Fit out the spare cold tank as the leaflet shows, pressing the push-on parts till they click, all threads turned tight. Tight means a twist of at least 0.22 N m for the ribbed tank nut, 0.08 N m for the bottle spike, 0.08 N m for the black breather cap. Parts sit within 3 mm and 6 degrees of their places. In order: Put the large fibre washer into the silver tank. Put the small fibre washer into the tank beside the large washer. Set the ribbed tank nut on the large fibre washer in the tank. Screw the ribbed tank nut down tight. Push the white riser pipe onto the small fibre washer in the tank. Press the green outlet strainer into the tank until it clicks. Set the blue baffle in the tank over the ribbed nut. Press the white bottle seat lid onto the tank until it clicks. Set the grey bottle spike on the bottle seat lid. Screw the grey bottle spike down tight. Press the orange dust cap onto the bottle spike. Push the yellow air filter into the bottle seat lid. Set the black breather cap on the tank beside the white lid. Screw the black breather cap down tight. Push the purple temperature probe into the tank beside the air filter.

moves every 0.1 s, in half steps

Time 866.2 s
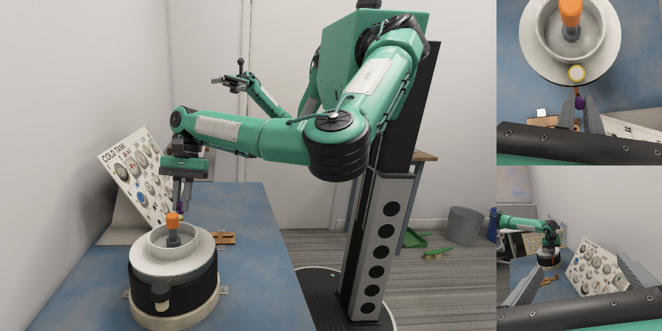C519 R478512539460509409410478537110e570568599 L464583395494594465401500517013e541528358

hold
L500510502
L500522502
L500528500
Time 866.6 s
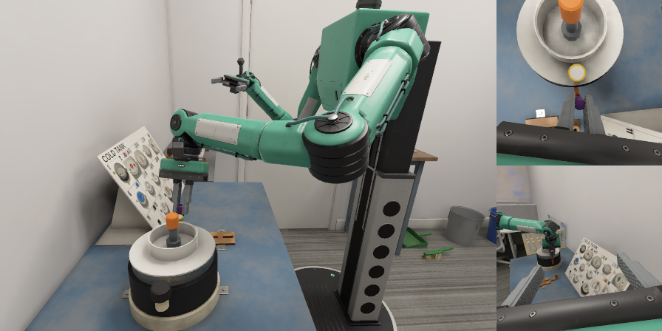C519 R478512539460509409410478537110e570568599 L464586395494594465401500517013e541529359

L500528500
L500528500
L498528500
L498528500
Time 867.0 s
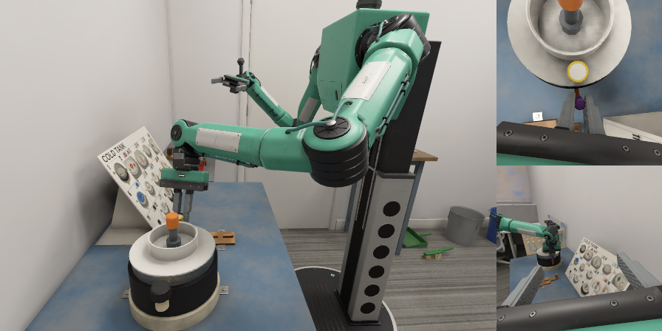C519 R478511539460509409410478537110e570568599 L464592395494594465401500517013e541531360

L498532500
L498534500
hold
L498534500
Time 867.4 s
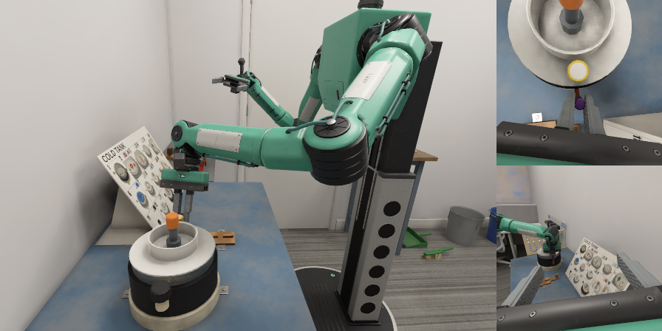C519 R479512539460508409410478537110e569568599 L464592395494593464401500516013e541531361

hold
hold
L498522500
L500512500
L498502500
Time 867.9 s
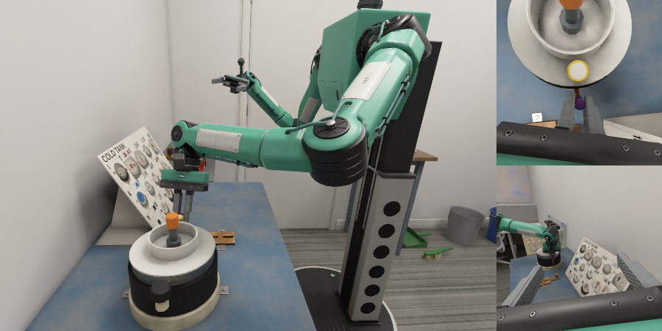C519 R478512539460509409410478537110e569568599 L464592395494593464401500516013e541531360

L498494500
L498492500
hold
hold
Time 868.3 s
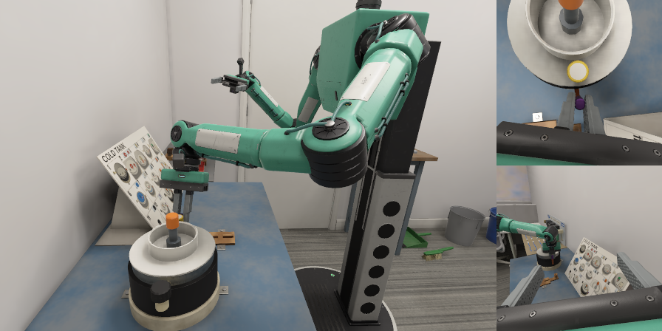C519 R478512539460509409410479537110e569568600 L464592395495593465401501516013e541531360

hold
hold
L498494500500500502510
hold
hold
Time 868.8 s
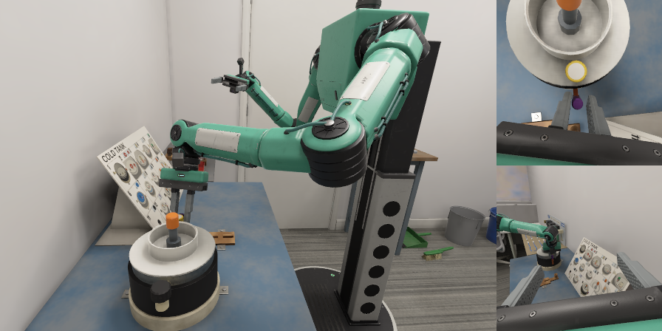C519 R478512539460509409410478537110e570568600 L463591395494593465401500516023e541531360

hold
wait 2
L502500501
hold
hold
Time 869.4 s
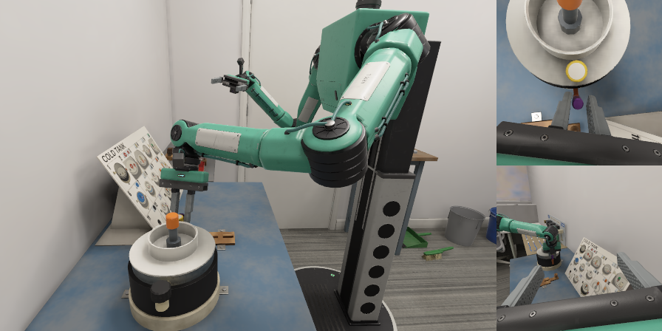C519 R478512539460509409410478537110e570568599 L464592395494593465401500516023e541531360

L502498500
hold
hold
L502498500
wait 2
L502480500
L502458501502500501500
L504438507508502508500
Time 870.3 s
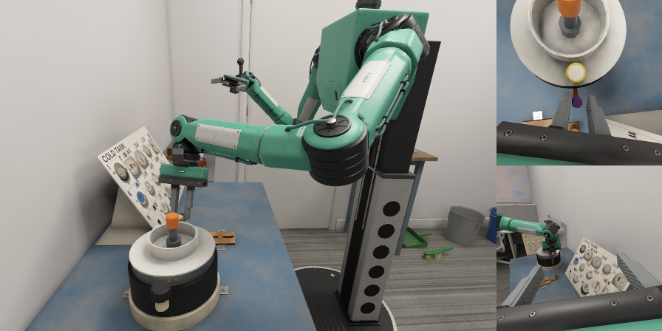C519 R478512539460509409410479537110e570568599 L463587395493594466401499516023e541529359

L511426518519504516540
L524426539526506522540
L538436560529506524540
L548450576526504520529
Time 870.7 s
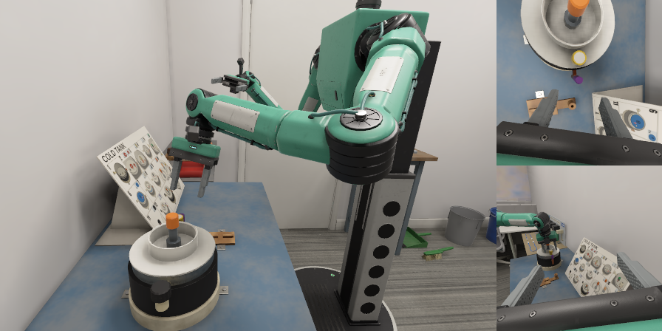C519 R478512539460509409410478537110e570568600 L467574401480596480403484519062e549526351

L557464585522502515500e520502489
L557476585519502512500
L553484577517504508500
L541490558512502505500
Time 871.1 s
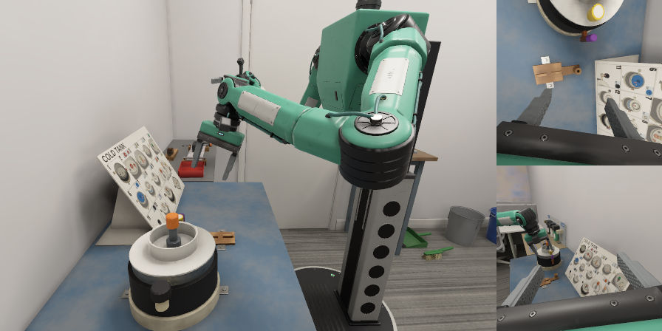C519 R478512539460509409410479537110e569568600 L480566421469595497406470517080e553527350

L530494538
L515496519
hold
hold
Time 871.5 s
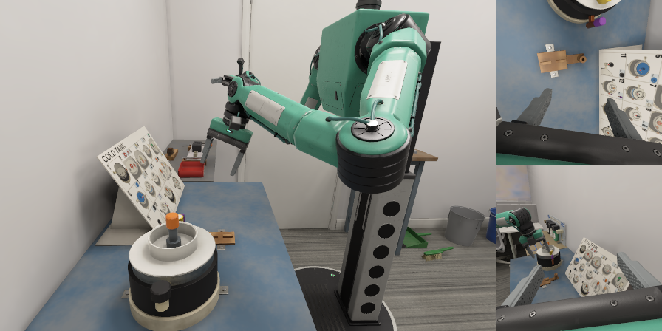C519 R478512539460509409410479537110e569568600 L483566426468595499407468516080e552529351

hold
hold
hold
hold
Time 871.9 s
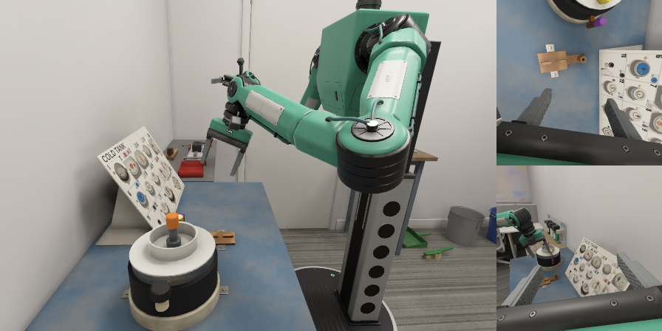C519 R478512539460509409410478537110e569568600 L483566426468595499406468516080e552529351

hold
hold
hold
hold
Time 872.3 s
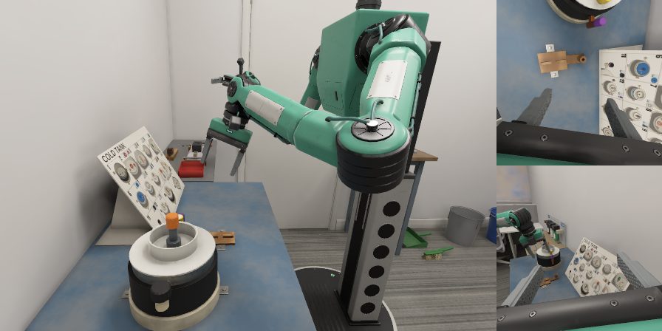C519 R478512539460509409410478537110e569568600 L483566426468595499406469516080e552529351

done
